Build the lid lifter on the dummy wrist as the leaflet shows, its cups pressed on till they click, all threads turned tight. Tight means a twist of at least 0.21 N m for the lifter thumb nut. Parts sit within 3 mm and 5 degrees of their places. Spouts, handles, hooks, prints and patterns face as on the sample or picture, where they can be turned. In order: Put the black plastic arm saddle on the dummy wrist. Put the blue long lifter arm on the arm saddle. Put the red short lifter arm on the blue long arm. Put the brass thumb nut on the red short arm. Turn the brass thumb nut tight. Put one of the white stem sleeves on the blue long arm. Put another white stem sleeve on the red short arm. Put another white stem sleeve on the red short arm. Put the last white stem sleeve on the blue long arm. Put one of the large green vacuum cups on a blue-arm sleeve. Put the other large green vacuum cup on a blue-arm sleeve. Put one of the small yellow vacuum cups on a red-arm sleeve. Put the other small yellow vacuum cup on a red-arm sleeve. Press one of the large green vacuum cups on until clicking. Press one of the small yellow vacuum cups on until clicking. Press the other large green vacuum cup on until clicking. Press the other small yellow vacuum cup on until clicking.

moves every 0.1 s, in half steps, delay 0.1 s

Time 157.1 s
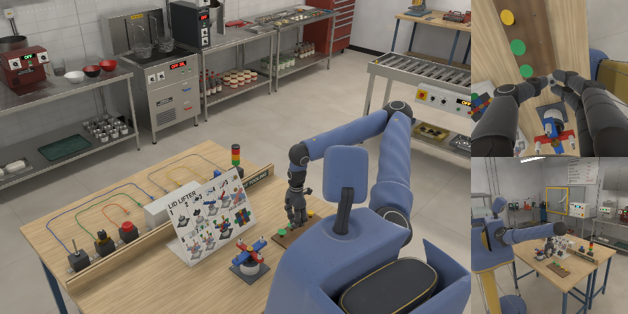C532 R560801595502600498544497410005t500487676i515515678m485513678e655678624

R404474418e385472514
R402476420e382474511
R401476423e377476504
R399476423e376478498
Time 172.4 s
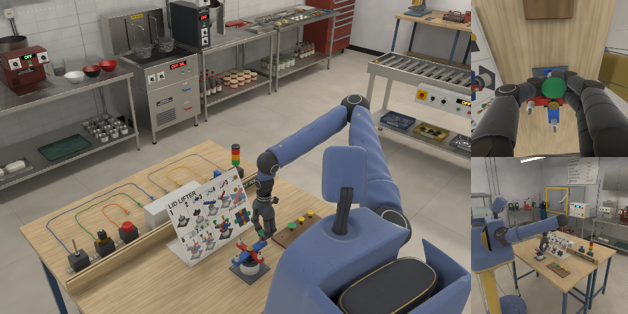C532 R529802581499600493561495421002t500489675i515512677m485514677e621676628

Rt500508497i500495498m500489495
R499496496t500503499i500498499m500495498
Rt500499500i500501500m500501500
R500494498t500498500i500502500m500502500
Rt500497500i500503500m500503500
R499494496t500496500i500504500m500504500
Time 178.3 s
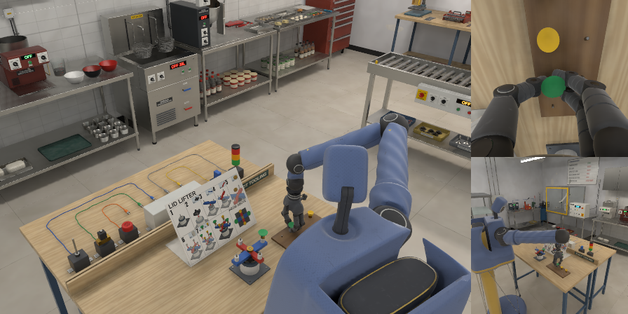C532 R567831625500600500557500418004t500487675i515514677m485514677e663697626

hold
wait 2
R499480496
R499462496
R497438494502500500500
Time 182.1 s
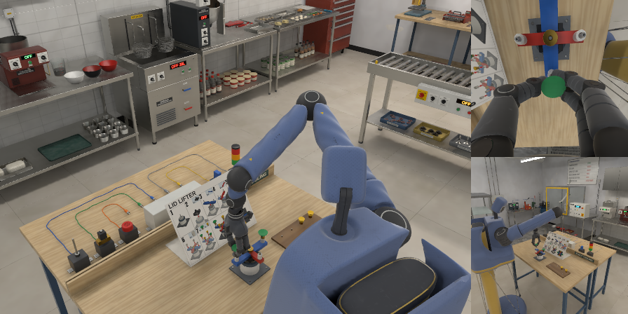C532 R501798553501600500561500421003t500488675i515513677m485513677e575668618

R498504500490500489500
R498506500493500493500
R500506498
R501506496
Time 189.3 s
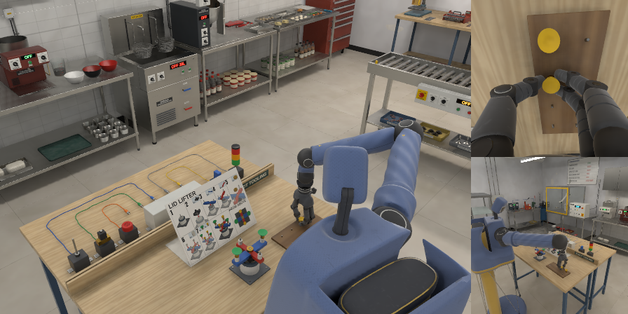C532 R580831637500600500559500419011t500482677i515517678m485514679e678702621

Rt500499500i500494500
Rt500504499i500498499m500496498
Rt500509497i500496498m500492497
Rt500511496m500492497
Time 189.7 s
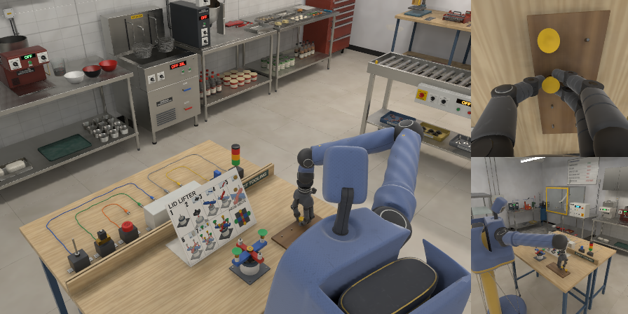C532 R580831637500600500559500419008t500482677i515514679m485513678e678702621

Ri500495497m500492497
Ri500494498
Ri500493497
Rm500494498
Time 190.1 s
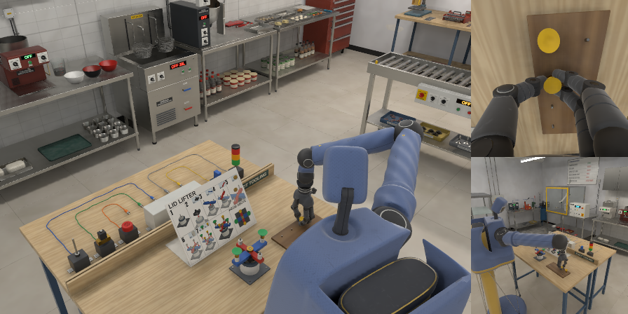C532 R580831637500600500559500419004t500486676i515514678m485510677e678702621

Ri500492497
R500482498
R497464496t500508497
R492444487
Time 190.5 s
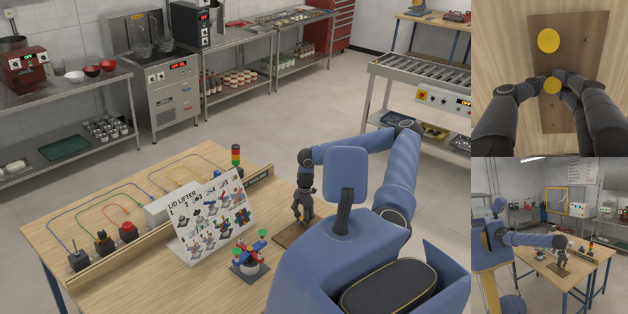C532 R580829637500600500559500419004t500486676i515514678m485510678e678701621

R484432474
R470426452t500509497i500491497m500494498e490466500
R454424430t500510496m500493497e475462506
R444430414i500490496e459460511
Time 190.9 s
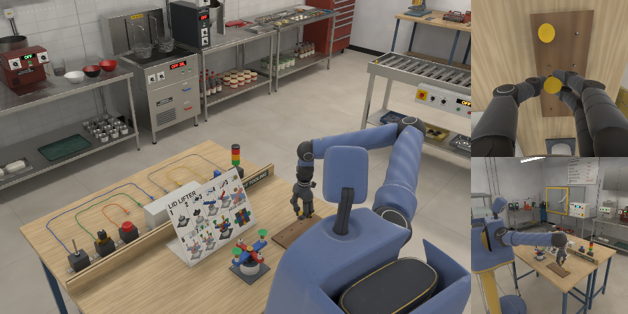C532 R576815630500600500559500419004t500486676i515514678m485510678e676694621

R436438407e445460513
R436446401498498500500e439462514
R434450401e433466515
R435454397e423464514
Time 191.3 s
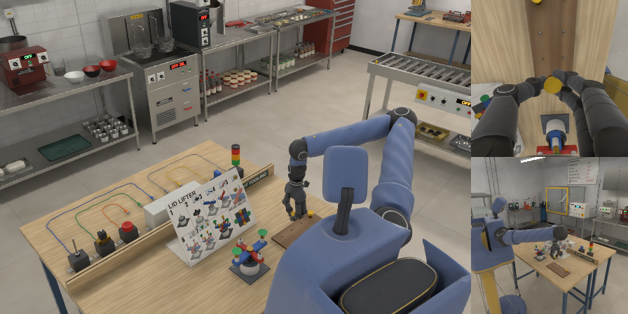C532 R563803611500600501559501420003t500486676i515514678m485510678e663684624

R433458397e413462512
R431458396e404460509
R431460396498498500500e402462508
R431460396e399462502
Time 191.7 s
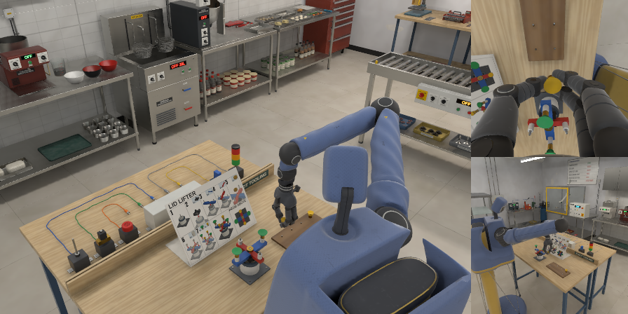C532 R549794590500600501560500420003t500486676i515514678m485510678e641675626

R429462398e394456495
R429468400e389432479
R432476402e384434472
R441492412498498500500e398468482
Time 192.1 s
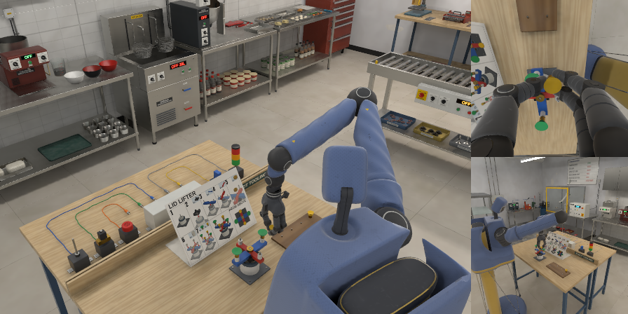C532 R535788570500600501560500420003t500486676i515514678m485510678e615661622

R450510427e412500492
R466528453
R482540475
R494538489
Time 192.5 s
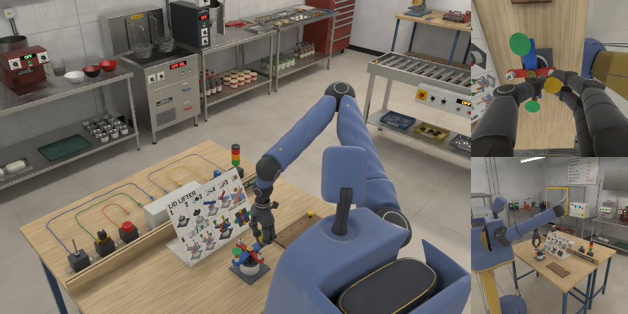C532 R526791557501600500561500421003t500486676i515514678m485510678e599663621

R497528494
R499514494
hold
hold
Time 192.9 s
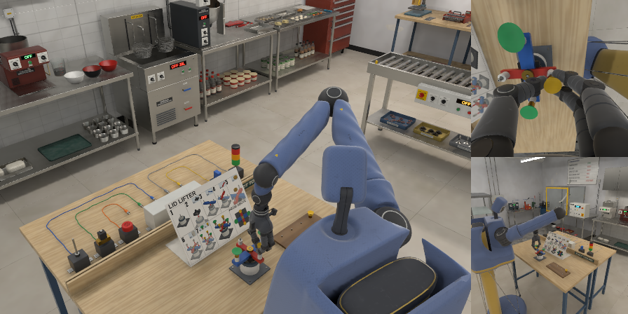C532 R525797556500600500561500421003t500486676i515514678m485510678e597666623

hold
hold
hold
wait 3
R498498498500500498500m500494498
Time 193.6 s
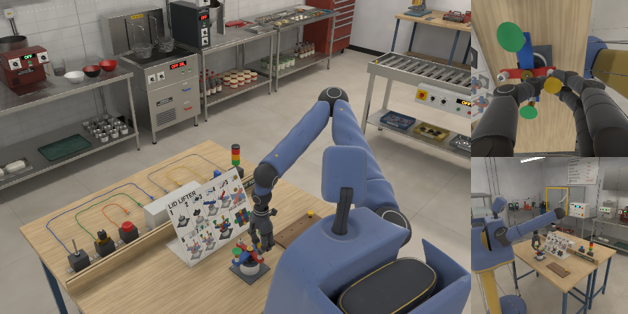C532 R525797556500600500561500421003t500486676i515514678m485510678e597666623

R496502499495500493500
R496504499492500491500
R496506501
R498508498498500498500
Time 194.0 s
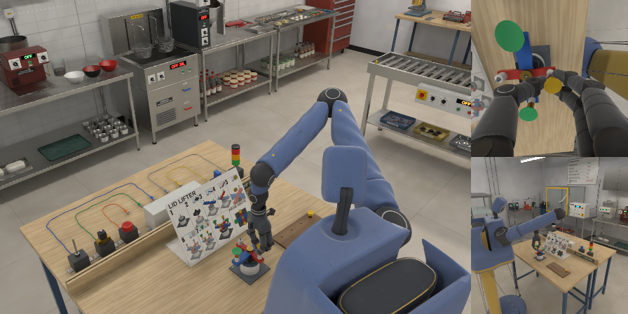C532 R524798556504600496561494421003t500486676i515514678m485510678e596668623

R499508496
R499506496
R500506498
R500508498
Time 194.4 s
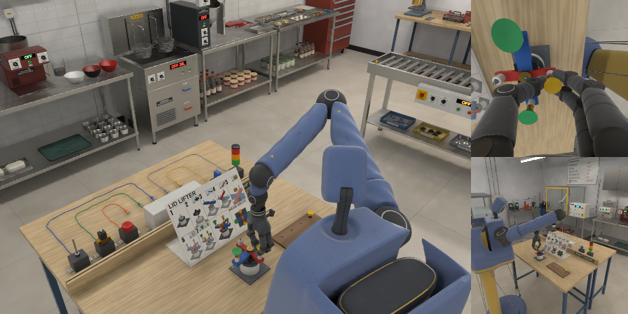C532 R525800556505600495561493421003t500486676i515514678m485510678e596669624

R500508498
R499504496
hold
hold
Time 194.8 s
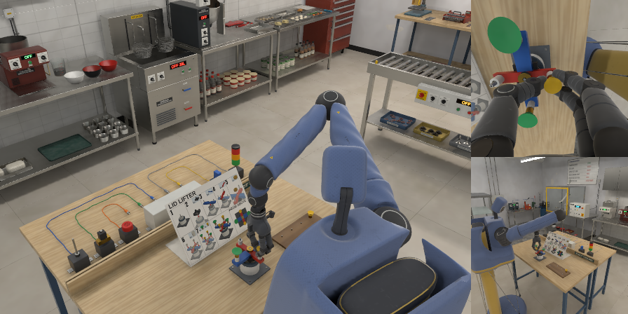C532 R525801556505600495561493421003t500486676i515514678m485510678e595671624

Rt500507497i500492497m500495498
R500496498t500502499i500497499m500498499
R500494498t500499500i500501500m500501500
R499494496t500498500i500502500m500502500
R499492496t500497500i500503500m500503500e503492495
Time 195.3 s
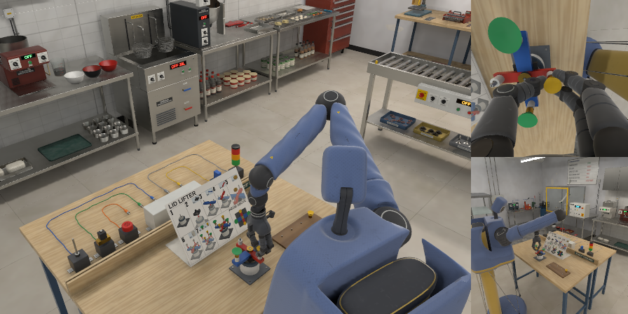C532 R525801556505600495561494421006t500485676i515515678m485511678e595670624

R497490496t500496500i500504500m500504500
R498488498t500487500i500513500m500517500
R500486498t500483501i500519500m500522500
R502476498t500486500i500514500m500517500
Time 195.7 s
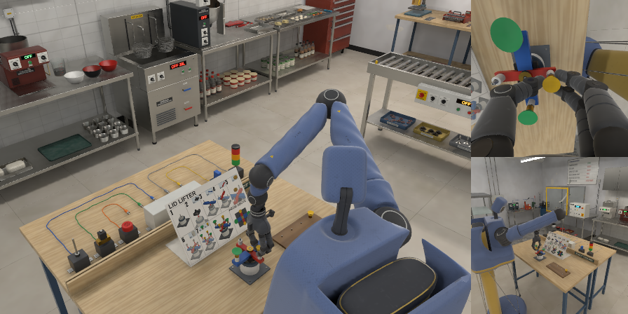C532 R525799556505600495561493421022t500477676i515523678m485520678e596668623

R502466500t500493500i500507500
R510456511502504498500i500501500m500502500
R518454525502506498500i500499500
R534464547500508500500e585486503
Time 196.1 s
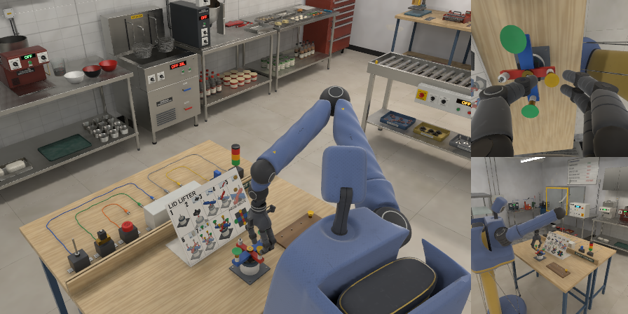C532 R526792558505600496559494420044t500466676i515533678m485533678e603663622

R547480567500512500500e605500508
R560494584502516500500e615514510
R564506593504518499500e619524511
R564514599504520499500e617532508
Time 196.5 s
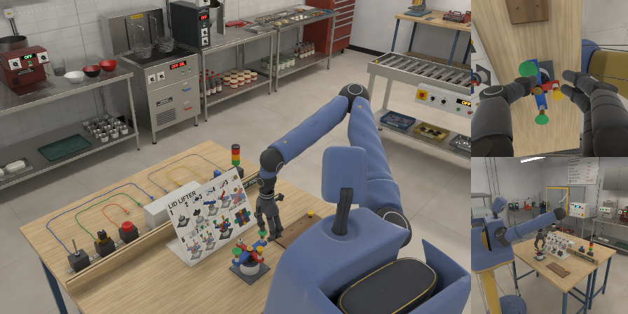C532 R537789574504600496552494415044t500466676i515533678m485533678e626665624

R566520599504522499500e616538504
R566524597504524501500e611542498
R566526595504524501500e605542495
R566528595504524499500e594542493
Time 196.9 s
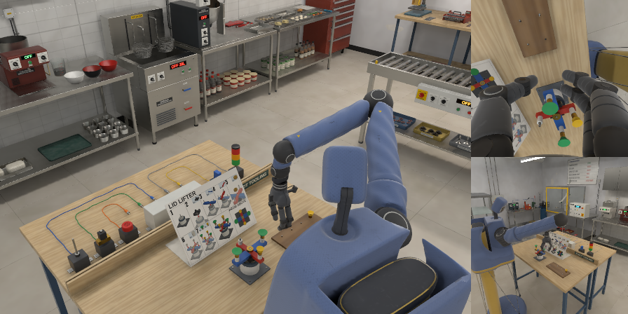C532 R551794595502600496537496407044t500466676i515533678m485533678e650673623

R564530595506524499500e588546492
R564532595506524501500e587548488
R566534593504524501500e583544485
R570534594504524499500e576542484
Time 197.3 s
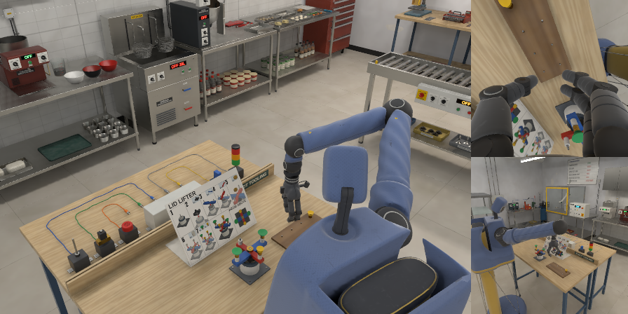C532 R565801616501600498520497402044t500466676i515533678m485533678e668682621

R571534590504524499500e570542483
R572534584504522501500e568540479
R573536579504520501500e563536478
R566534570504516499500
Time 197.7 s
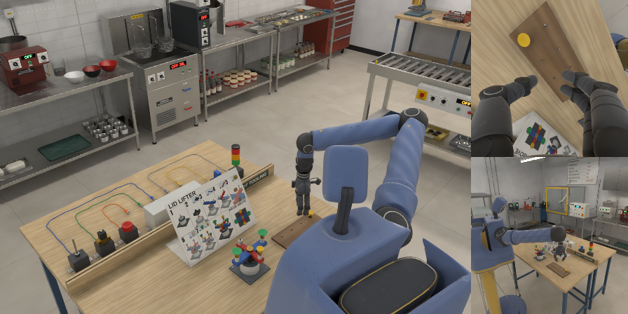C532 R581809635500600498504498400044t500466676i515533678m485533678e683689616

R556534558504512499500
R541536544504508499500
R532534533504506499500
R519528517502504500500
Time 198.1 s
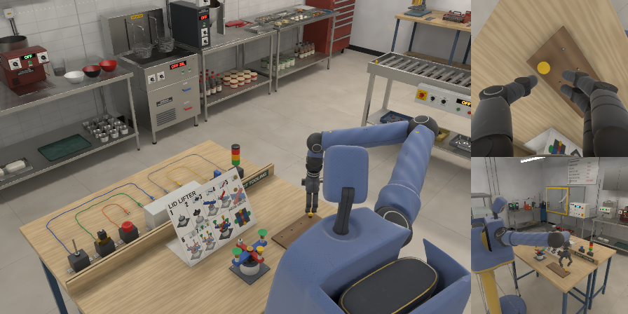C532 R592817647500600499496499400044t500466676i515533678m485533678e688695614

R509522509
R502512502
hold
hold
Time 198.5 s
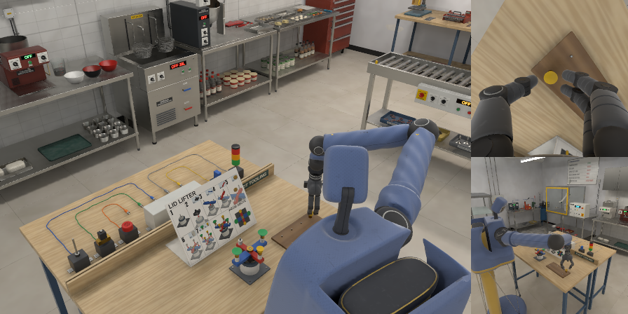C532 R594821649500600500494500400044t500466676i515533678m485533678e689697614

hold
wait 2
R497506496t500504500i500496500m500496500
R495516497i500495500m500495500
R495528497t500504500i500495500m500495500e489508508
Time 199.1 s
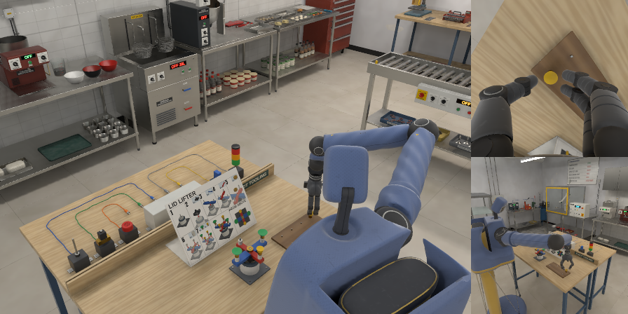C532 R593823649500600500494500400041t500468676i515531678m485531678e688698615

R497534496t500504500i500495500m500495500
R497530496t500504500i500495500m500495500
R501522496t500504500i500495500m500495500e499528504
R500512498t500504500i500495500m500495500e506528501
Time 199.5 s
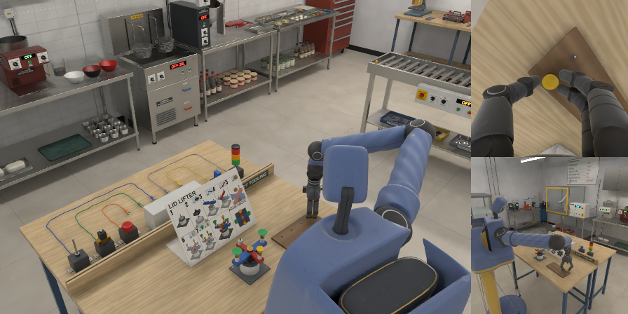C532 R593830649500600500494500400030t500473676i515525678m485525678e687700616

R500506498t500504500i500495500m500495500e508522499
Rt500504500i500495500m500495500e504514499
Rt500504500i500495500m500495500
Rt500504500i500495500m500495500
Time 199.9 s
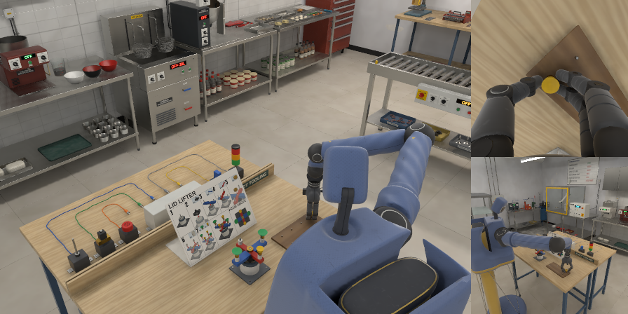C532 R593831649500600500494500400019t500478676i515519678m485520678e687703616

Rt500504500i500495500m500495500
Rt500504500i500495500m500495500
Rt500504500i500495500m500495500
Rt500499500i500500499m500495500
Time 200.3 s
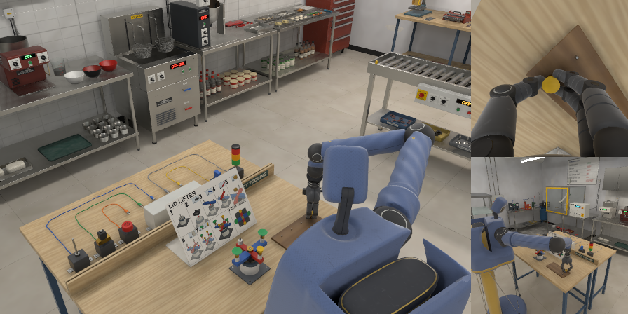C532 R593831649500600500494500400010t500482676i515515678m485514678e687703616

Rt500501500i500499500m500499500
Rt500505498i500496498m500497498
Rt500510497i500493498m500495498
Rm500495498
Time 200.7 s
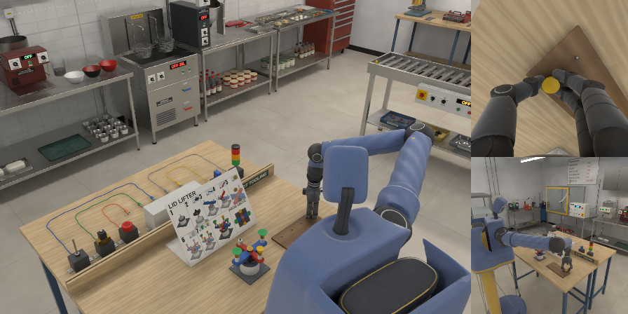C532 R593831649500600500494500400008t500483676i515514678m485512678e687703616

Ri500493498m500495498
R499494496i500492498m500494498
R499480496
R497462494
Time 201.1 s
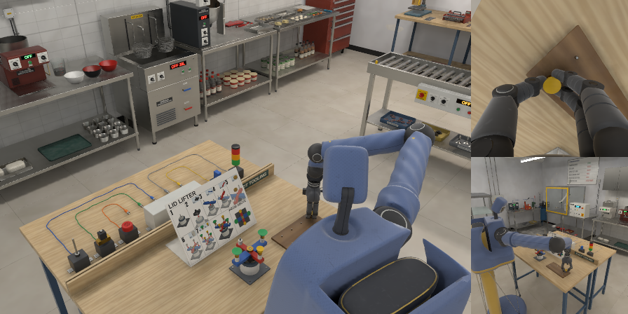C532 R593831648500600500494500400005t500484676i515513678m485511678e688703616

R481446485506504501500
R463436470512508502500
R438436451521510507500e490476502
R421442436530514511500e479478507
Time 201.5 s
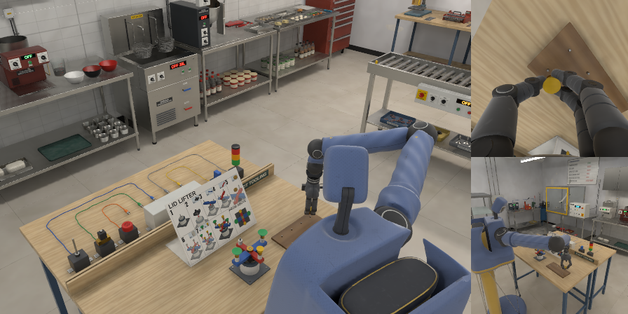C532 R588820645498600506490506401005t500484676i515512679m485511678e688699615

R409446427535518517500t500507497i500493497e470478513
R407452426534520521500e455480519
R403456424522520523500t500508497i500492497e435474525
R401460425510520523500t500509496i500491496m500493497e424474528
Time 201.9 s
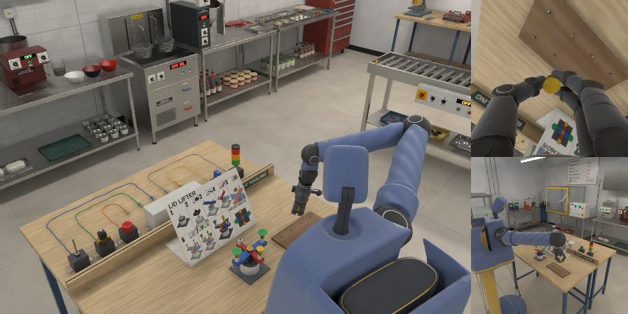C532 R569809631489594531475528407005t500484676i515512678m485511678e676692620

R397462423499522520500t500510496m500492497e412468530
R397464423493522519500e403466526
R397464423489522518500t500510496i500490496e402466520
R399464423486522516500e403470516
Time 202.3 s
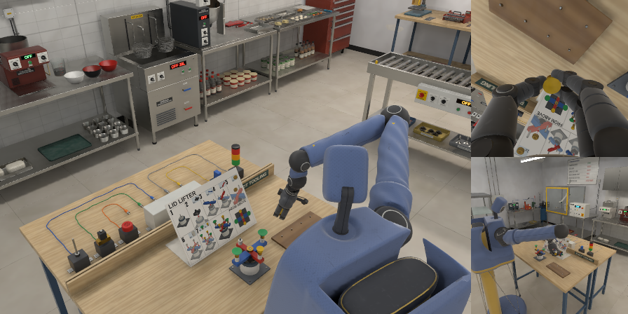C532 R547802615481592533457522413004t500485676i515512678m485511678e652683626

R400464421481520509500e394466511
R402466420474520500500e391466505
R408468420468520489500e385466500
R414470417465518481500e382472497
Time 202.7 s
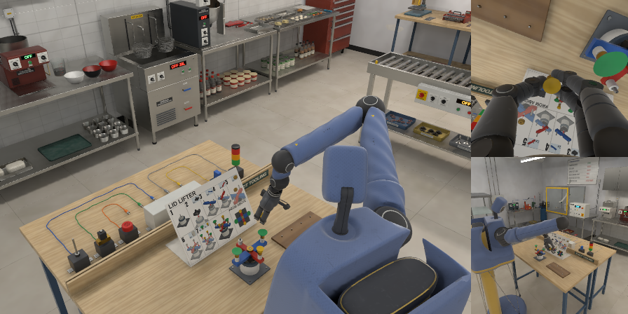C532 R526795599482596522443508418004t500485676i515512678m485511678e626675628

R422476417469516481500e384458484
R433488424475514482500e393454477
R447500436484510486500e408476480
R460512452491506491500e432506493
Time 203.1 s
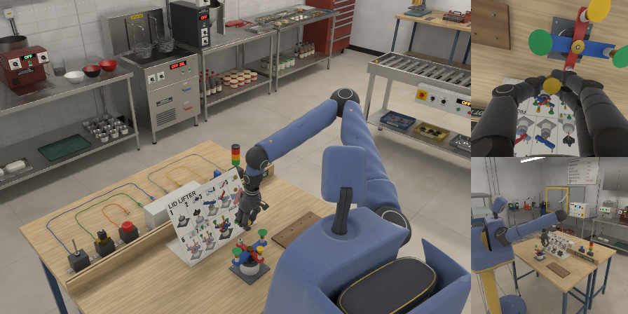C532 R511792582497600504434501425004t500485676i515512678m485511678e601666623

R477522469493504495500e460520502
R490524485
R497514494
R499504496500500502500
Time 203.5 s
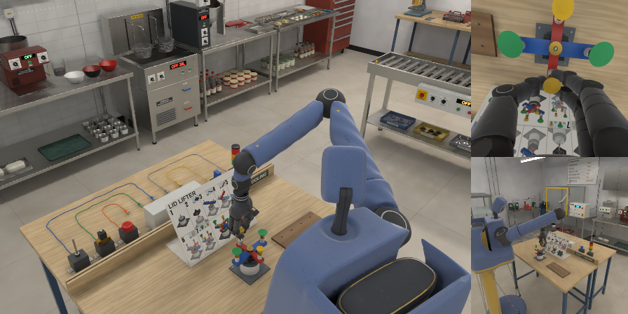C532 R506797577500600500432500426004t500485676i515512678m485511678e594669623

hold
hold
hold
hold
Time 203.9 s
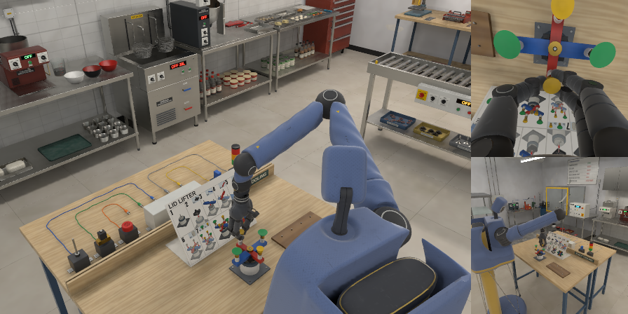C532 R506797577500600500433500426004t500485676i515512678m485510678e595669624

hold
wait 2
R498498498498500500500
R498500498494500503500
R498504498493500505500
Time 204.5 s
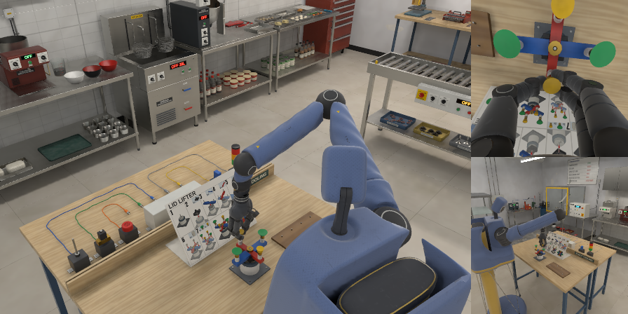C532 R506797577499600498432498426004t500485676i515512678m485510678e596670624

R500506498495500505500
R500506498496500503500
R497506496
R497508496
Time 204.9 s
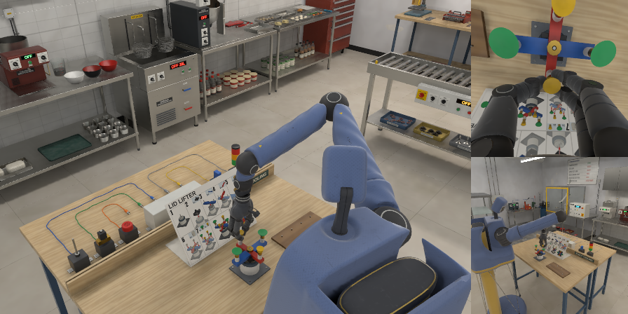C532 R506799577497600495433494426004t500485676i515512678m485510678e599673626

R499508496
R502506498
R502506498
R499506496
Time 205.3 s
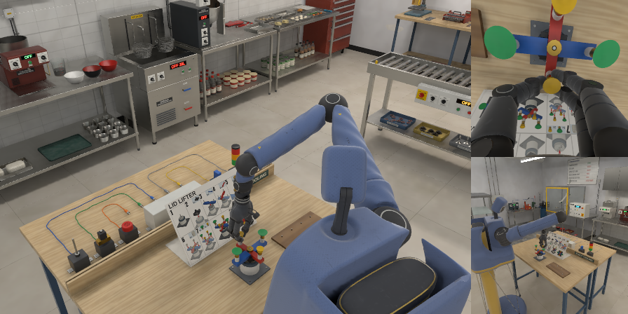C532 R506801577496600495433494426004t500485676i515512678m485510678e599674626

hold
hold
hold
R500496498t500505498i500495498m500496499
R500494498t500501500i500499500m500499500
